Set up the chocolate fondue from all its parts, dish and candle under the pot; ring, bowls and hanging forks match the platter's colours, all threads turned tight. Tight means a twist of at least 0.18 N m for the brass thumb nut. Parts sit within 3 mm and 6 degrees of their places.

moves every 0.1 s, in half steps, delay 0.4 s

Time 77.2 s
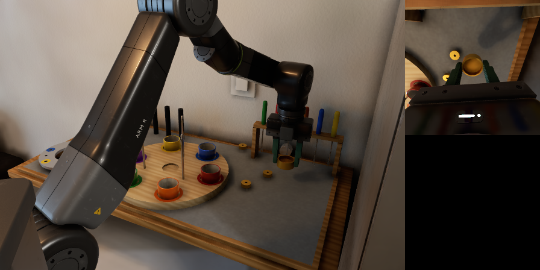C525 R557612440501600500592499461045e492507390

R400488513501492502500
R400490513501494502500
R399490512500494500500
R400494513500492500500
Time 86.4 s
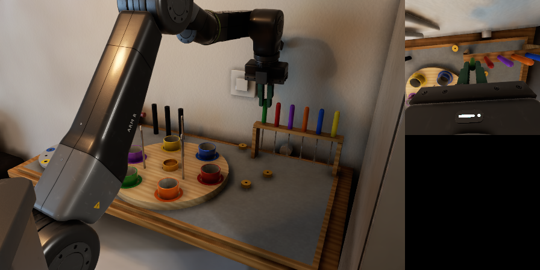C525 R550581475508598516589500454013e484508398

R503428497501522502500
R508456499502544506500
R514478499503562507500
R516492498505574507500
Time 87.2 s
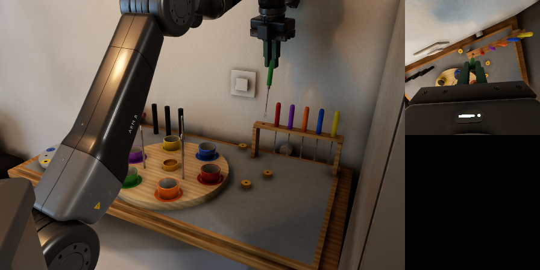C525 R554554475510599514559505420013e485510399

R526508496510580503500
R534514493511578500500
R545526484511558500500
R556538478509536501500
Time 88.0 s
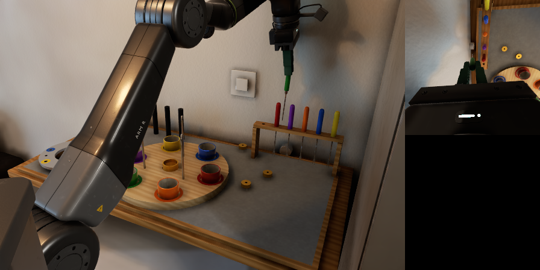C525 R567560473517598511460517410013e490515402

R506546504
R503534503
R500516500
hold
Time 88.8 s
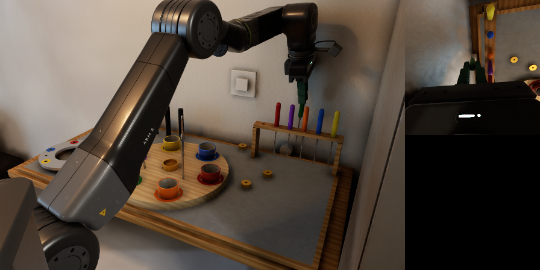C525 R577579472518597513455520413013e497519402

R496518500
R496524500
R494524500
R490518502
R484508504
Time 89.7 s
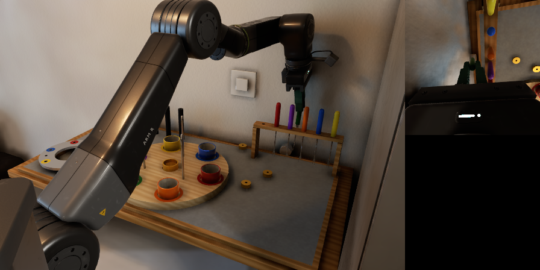C525 R575586473518597513455520413013e496519403

R478496509
R477498507
R475500508
R475498508
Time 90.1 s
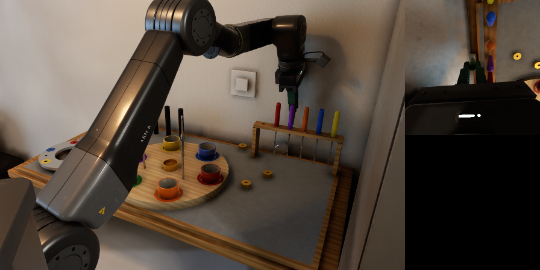C525 R571587475518597513455520413013e494518403

R475498508
R474498506502500499500
R474498506
R480496504502500499500
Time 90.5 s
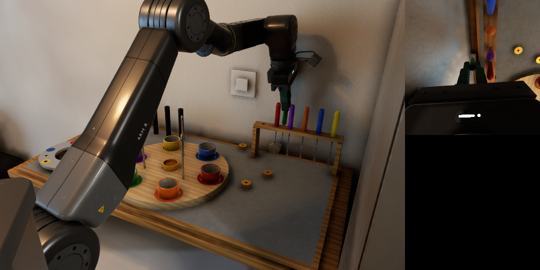C525 R565587478518597513455520413013e490517404

R486498503502500499500
hold
hold
hold
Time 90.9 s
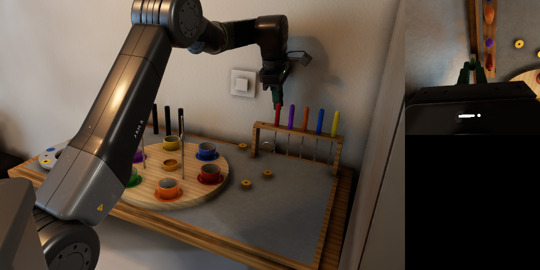C525 R561586479519597514455521413013e488515404

hold
hold
hold
R493498498502500499500
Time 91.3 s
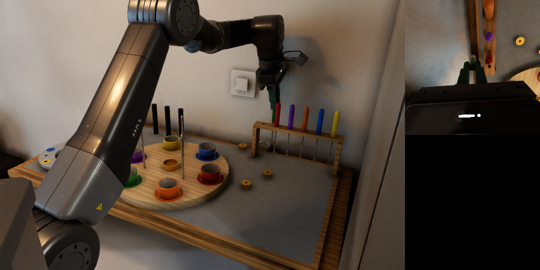C525 R559587480519597514455522413013e487514404

R487500499504500499500
R481500501506500498500
R477498501507500497500
R472500500507500497500
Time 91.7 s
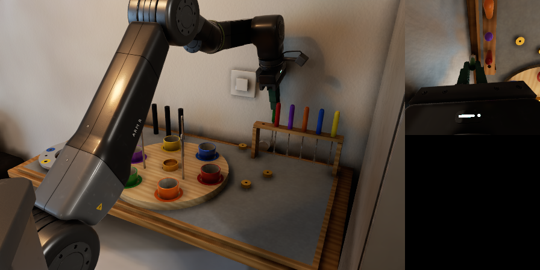C525 R559587480519597515455522413013e486514403

R468500502507500497500
R468500506506500498500
R467498509504500499500
R467498509
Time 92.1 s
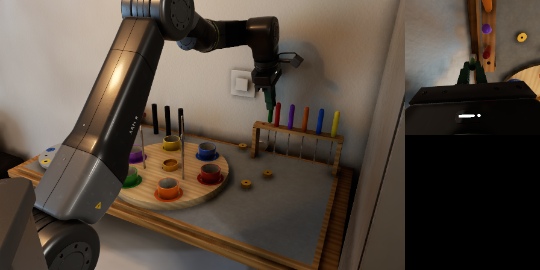C525 R556587481521596518456526414013e484511402

R469498508502500499500
R469498510
R472498511
R474498510
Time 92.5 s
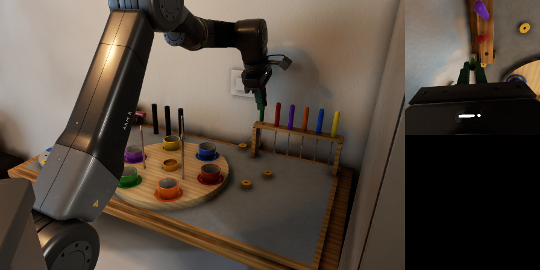C525 R548587483522595522456530415013e478507400

R476498509
R481498505502500499500
R484498504
R486496503
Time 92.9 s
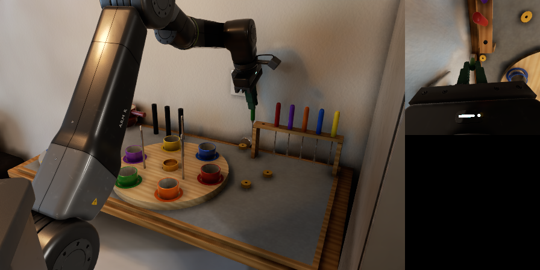C525 R542588485523595523456531415013e476506400

R488496503
R492498501
hold
hold
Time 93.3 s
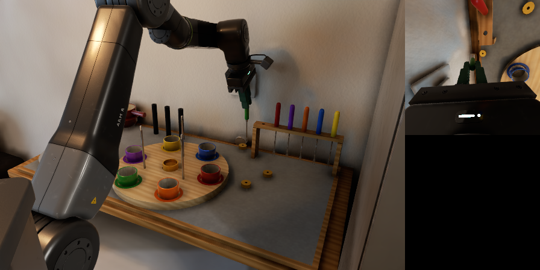C525 R538588487523594523457531416013e474506400

hold
R499484492
R499466486
R499440475
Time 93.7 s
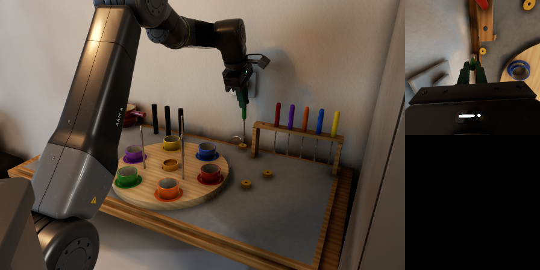C525 R537588488523594523457531416013e473506401

R497420471
R497406475497498499500
R500406483497490499500
R508424488494466500500
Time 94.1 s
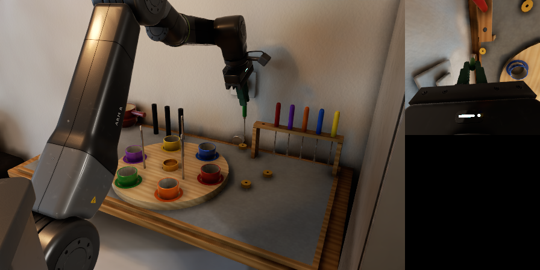C525 R537583486523595523457531416013e472503397

R516444487487442501500
R520464486483428500500
R518476485484424498500
R519484484485424495500
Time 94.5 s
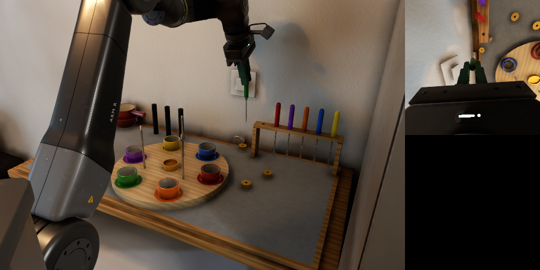C525 R537563482522595524463531412013e472500392

R520486486486424492500
R522488485486424491500
R522490485487424490500
R522494485490424487500
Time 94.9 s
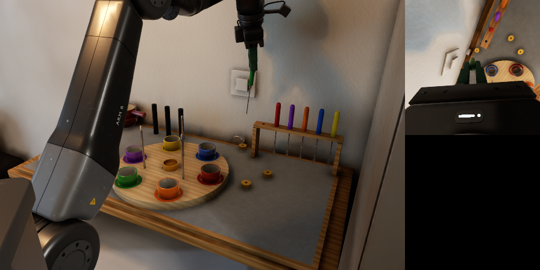C525 R541556479511597521508521402013e476502394

R523498487492428486500
R515506490496448489500
R509514494498470494500
R502510495499486498500
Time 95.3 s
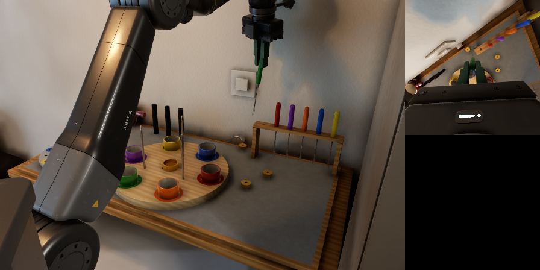C525 R547554476507599516568507427013e482507397

hold
hold
hold
R499504498
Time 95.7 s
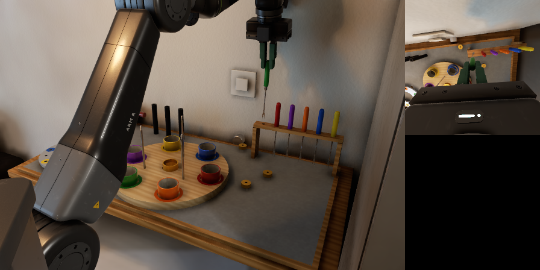C525 R550556475508599515589500454013e483508397

R499512498
R497514497
R497512497
hold
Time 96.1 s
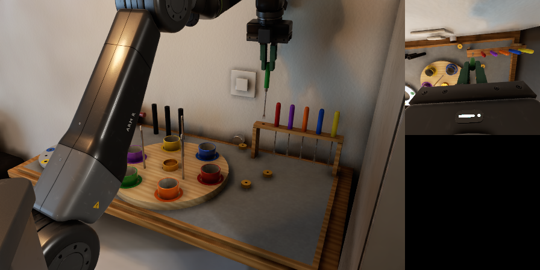C525 R550556475508599515589500455013e483508397

R499500496
hold
hold
hold
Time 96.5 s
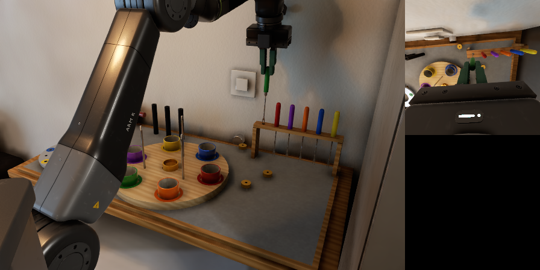C525 R550560475508599515589500454013e483507397

hold
R499514498
R499532498
R499558496
R497576497
R497580499
R497572499
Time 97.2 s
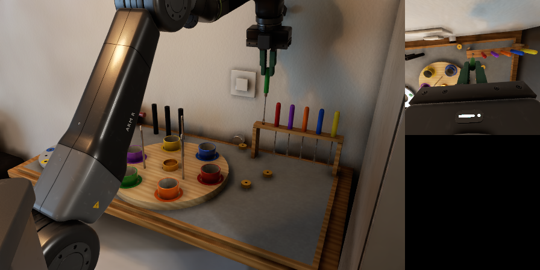C525 R550561475508599515589500454013e483507397

R499550496
R499528496
R499510496
hold
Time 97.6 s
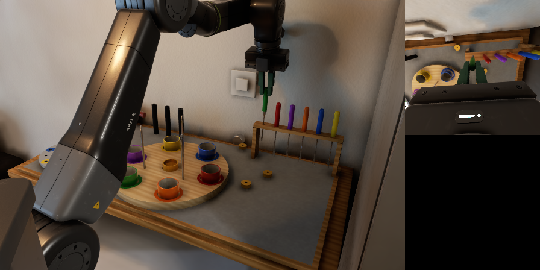C525 R550577475507599515589500454013e483508398

hold
R499498498500500500510
hold
hold
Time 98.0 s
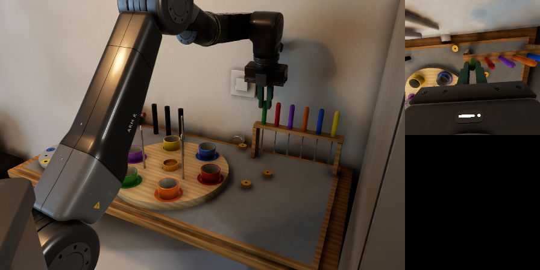C525 R550585475508598516589500454013e484509398

R497498497
hold
hold
hold
hold
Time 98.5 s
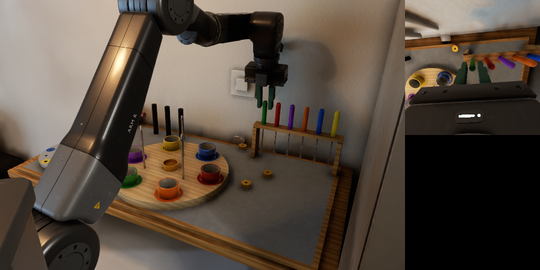C525 R550585475507599515589500454023e484509399

hold
hold
hold
R499494498
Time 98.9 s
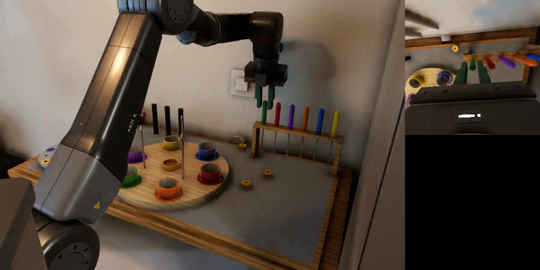C525 R550585475508599515589500454023e484509398

R499482498
R499462496
R497434497
R493416494
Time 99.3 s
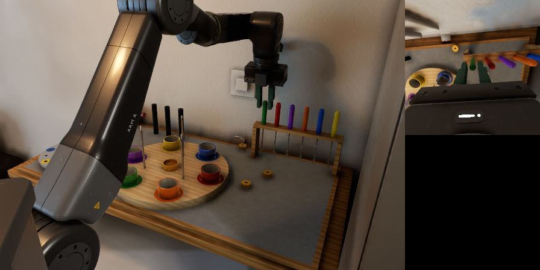C525 R550585475508599515589500454023e484509398

R477436492503500497500
R460472490507500495500
R443516492509500496500
R437554499511500496500
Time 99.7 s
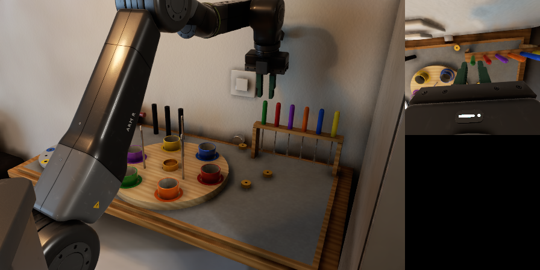C525 R550574475508598516589500454023e483508397

R438578505512500493500
R444586511512500493500
R458590525513500495500
R474590538515500494500
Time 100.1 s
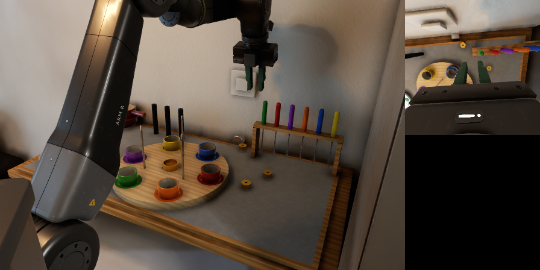C525 R539574474511597522589500454023e475499390

R487588550514502492500
R497584559512502493500
R505580562512500493500
R511570562510500494500
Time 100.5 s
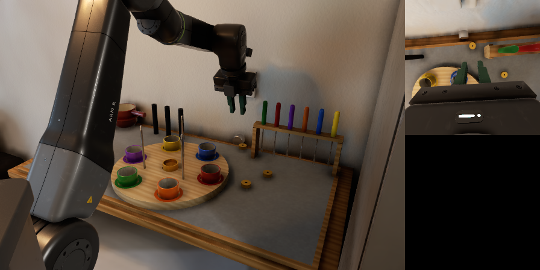C525 R530592478515594530589500454023e471499391

R510550548509500496500
R508530531507500497500
R504512511
R501500502
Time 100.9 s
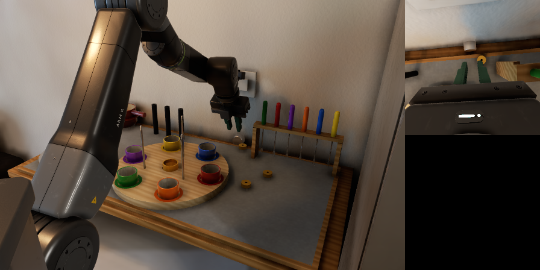C525 R530611492520590538589500454023e473508403

hold
hold
R499498498500500500530
hold
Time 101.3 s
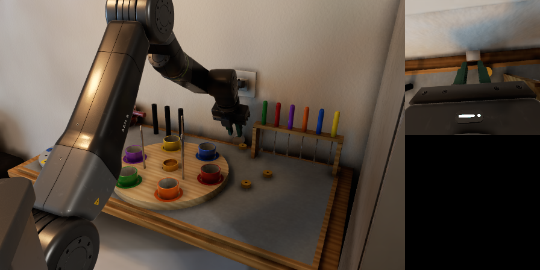C525 R532617498522588542588500453023e475514409

hold
hold
hold
hold
hold
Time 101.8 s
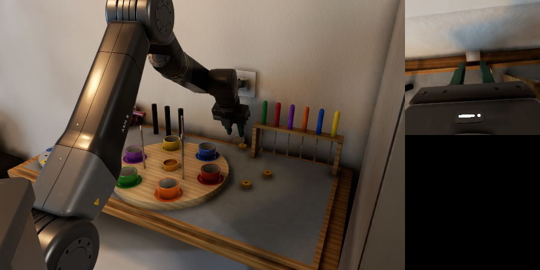C525 R532617498522588542588500453053e475514410

R502506499500498500500
R503514503500496500500
R507522506500496500500
R506524509
R506522510502498499500
R504520509
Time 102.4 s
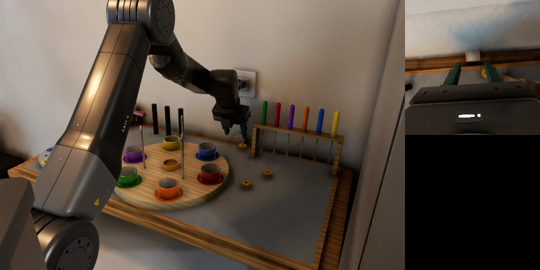C525 R533619499521588542589500455053e476516410

R503518507500500500500
R502514506
R501506502
hold
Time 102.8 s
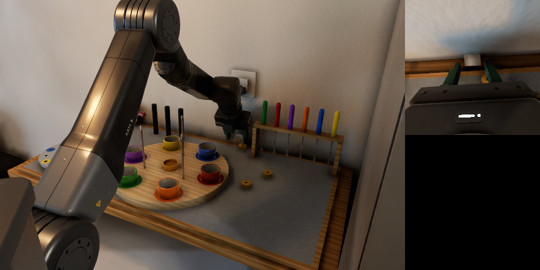C525 R534624501521588543590500456053e478519413

R499498498
hold
R499498498500500500483
hold
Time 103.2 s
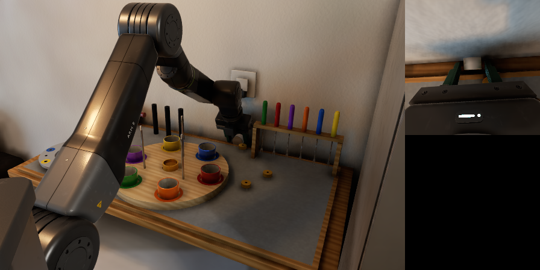C525 R535627502521588542590500456053e478522415

hold
hold
hold
hold
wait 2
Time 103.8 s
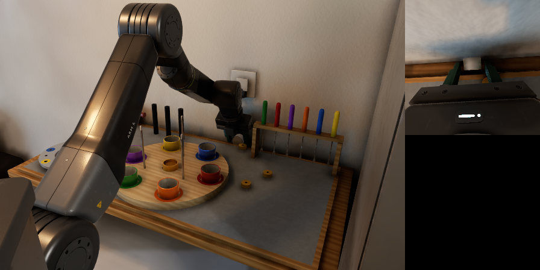C525 R535627502520588542590500456053e479522415

R494482490
R488464481
R474442472500498500500
R456432466500496500500
R439428459500494500500
R430432452500492500500
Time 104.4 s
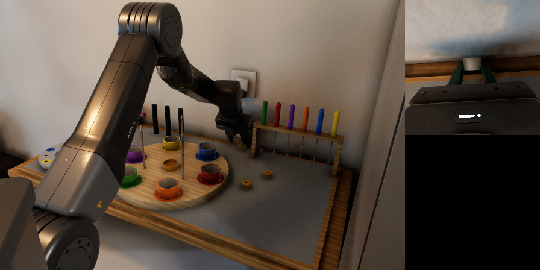C525 R534626502520588542590500456037e478521414

R429438444500488500500
R431444435500486500500
R440452423500484500500
R449460413500482500500
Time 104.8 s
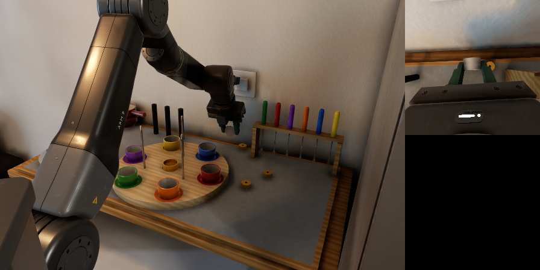C525 R525612495519588543591500459037e472509405

R464472402498480501500
R475484394498480501500
R485496392500480500500
R498504391500478500500
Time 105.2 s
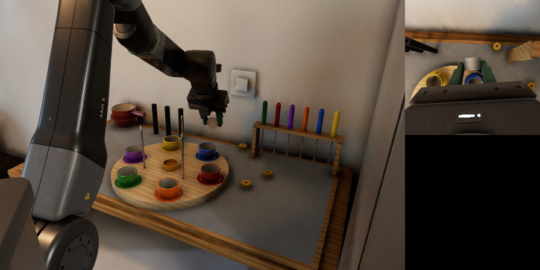C525 R509599478514588545595500470037e461493383

R510516393498478501500
R520526398498480501500
R531534404498482501500
R540540409498484501500
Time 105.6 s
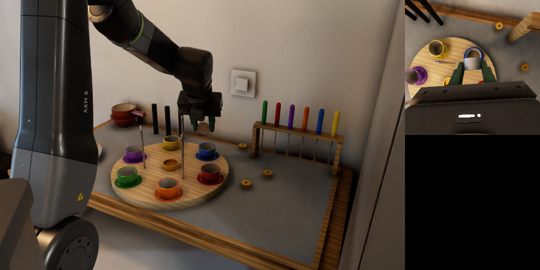C525 R505596455507588547599500485037e458486366

R546548413500484500500
R550552420500484500500
R554554429497486499500
R551552439497488499500
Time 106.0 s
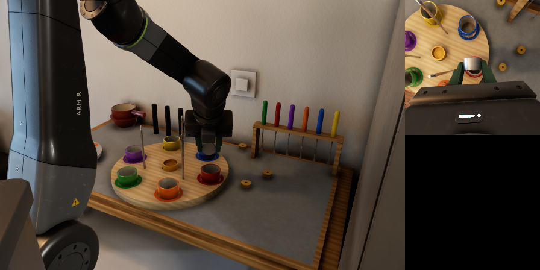C525 R509601435501588547600500498037e460485360

R535544458500492500500
R518534480
R505518491499498498500
hold
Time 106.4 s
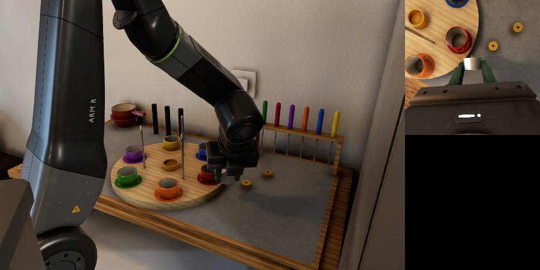C525 R522614416495588547599500511037e476488362

hold
hold
hold
hold
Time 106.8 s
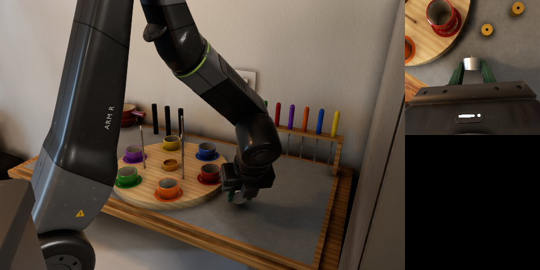C525 R526620412493588547599500514037e481491364

R498500501
R497500503
hold
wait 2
R499506498
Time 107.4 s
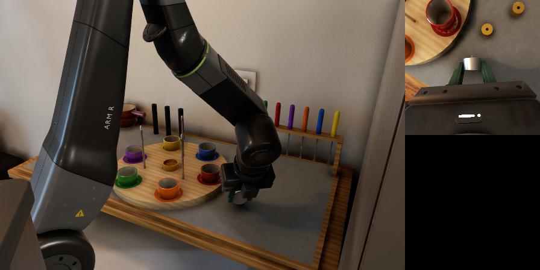C525 R526620412493588547599500514037e481491364

R499514498
R499516498
R499514498
hold
hold
